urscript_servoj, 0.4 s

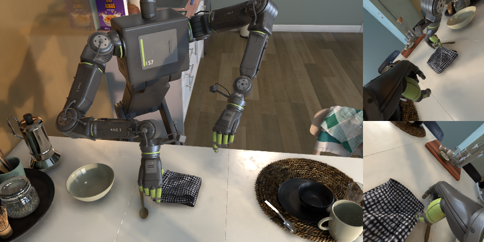R joints 46 38 -58 100 25 -88 74, 528 -215 40, -5 3 -100, 90 -43 -6, 26, tips 15 18 124, 15 75 126, 6 44 75, -10 40 65, -21 39 59. L joints 117 21 -146 100 -144 -3 -104, 504 38 127, 7 -12 -99, -49 86 -14, 18, tips 15 -24 125, 16 -69 126, 6 -44 74, -10 -40 66, -21 -39 59. Torso joints 382. Camera 1182 -425 814, -74 35 -58, 45 89 -4
servoj([0.8068, 0.6678, -1.0053, 1.7452, 0.4424, -1.5288, 1.2994]) # right
rq_move(186) # right
set_thumb([0.015, 0.018, 0.124]) # right
set_index([0.015, 0.075, 0.126]) # right
set_middle([0.006, 0.044, 0.075]) # right
set_ring([-0.010, 0.040, 0.065]) # right
set_little([-0.021, 0.039, 0.059]) # right
servoj([2.0371, 0.3667, -2.5497, 1.7480, -2.5169, -0.0574, -1.8170]) # left
rq_move(208) # left
set_thumb([0.015, -0.024, 0.125]) # left
set_index([0.016, -0.069, 0.126]) # left
set_middle([0.006, -0.044, 0.074]) # left
set_ring([-0.010, -0.040, 0.066]) # left
set_little([-0.021, -0.039, 0.059]) # left
set_torso([0.382])

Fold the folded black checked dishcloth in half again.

servoj([0.8662, 0.6302, -0.9689, 1.5678, 0.6825, -1.5402, 1.1682]) # right
set_thumb([0.015, 0.018, 0.125]) # right
servoj([2.0336, 0.3679, -2.5478, 1.7476, -2.5180, -0.0554, -1.8187]) # left
set_index([0.015, -0.069, 0.126]) # left
set_little([-0.021, -0.039, 0.060]) # left
set_torso([0.383])
